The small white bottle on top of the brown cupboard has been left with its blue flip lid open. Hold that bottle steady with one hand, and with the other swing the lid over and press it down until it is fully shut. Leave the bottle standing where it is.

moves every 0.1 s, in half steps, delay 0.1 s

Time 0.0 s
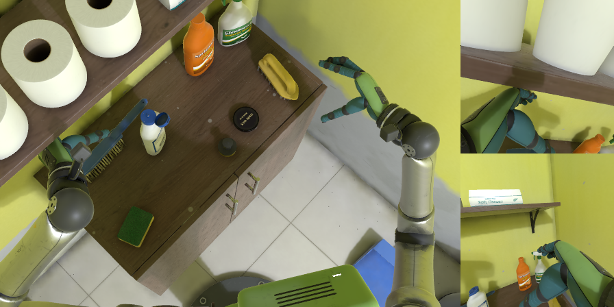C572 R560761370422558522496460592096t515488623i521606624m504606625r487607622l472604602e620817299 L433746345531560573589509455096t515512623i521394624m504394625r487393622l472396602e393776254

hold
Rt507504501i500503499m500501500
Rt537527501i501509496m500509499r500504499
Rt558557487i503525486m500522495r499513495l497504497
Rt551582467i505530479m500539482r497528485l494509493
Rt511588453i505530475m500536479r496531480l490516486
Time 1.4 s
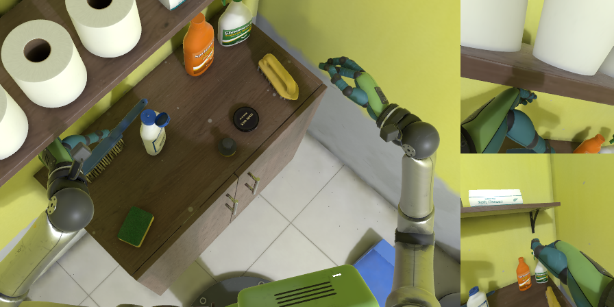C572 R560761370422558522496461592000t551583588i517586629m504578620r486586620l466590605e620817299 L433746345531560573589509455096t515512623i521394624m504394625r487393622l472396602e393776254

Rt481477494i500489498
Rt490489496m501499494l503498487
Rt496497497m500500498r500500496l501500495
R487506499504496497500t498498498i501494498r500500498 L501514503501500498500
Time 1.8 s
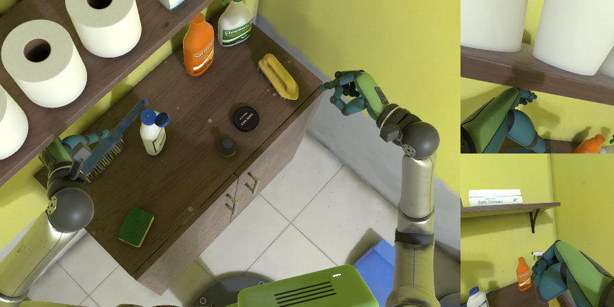C572 R560761369422558522496460592000t523546582i517554626m506543575r490540568l478538562e620817299 L433746345531560573589509455096t515512623i521394624m504394625r487393622l472396602e393776254

R463514500508492493500 L502538505504498497500
R436526499513488489500 L500566512507498495500
R412534497518482485500i499502501 L499588518508498493500
R401540498521480482500i499502501 L500600521508496493500e545604468
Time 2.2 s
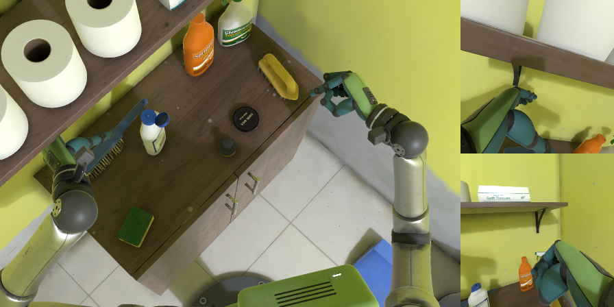C572 R552764369423561521489456589000t522544580i518546624m506543574r490540566l478538559e618818299 L433754346531558575590508456096t515512623i521394624m504394625r487393622l472396602e396787254

R399540497521480482500 L504604518508496493500e548594454
R402542496521480482500 L509604512508496493500e556588449
R401542498523480483500 L514604508508496493500e560582444
R401544498522478485500e486488517 L519602503508498493500e565574440
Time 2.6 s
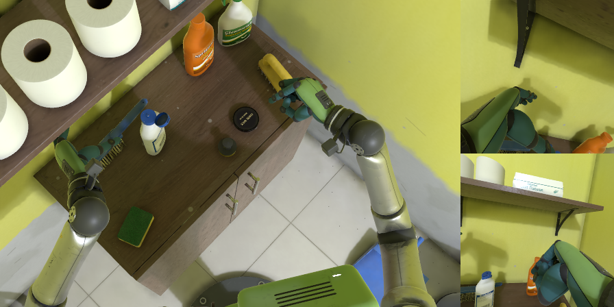C572 R531773369429568520469445578000t522544580i517548625m506543574r490540566l478538559e610820301 L434776350532551580591506459096t515512623i521394624m504394625r487393622l472396602e407809245

R402544496520478484500e495478525 L523602496507498495500e570566436
R405546498521480482500e495470529 L529600493506496494500e577560435
R401548498521480482500e496462537 L533602491507496492500e584556434
R407550499520480484500e485464535 L533598493509496491500e588548439
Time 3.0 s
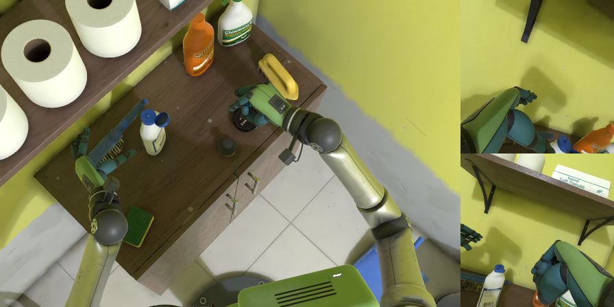C572 R508784368436574520450439561000t522544580i517548625m506543574r490540566l478538559e607816306 L439799350533545583592504461096t515512623i521394624m504394625r487393622l472396602e423824231

R408552497520480484500e466474529 L535598499509496491500e595544447
R417550498520482484500e457484520 L534588509508498493500e588538469
R430546498517484486500 L528574520508498493500e572530489
R451536498512488491500 L520552522
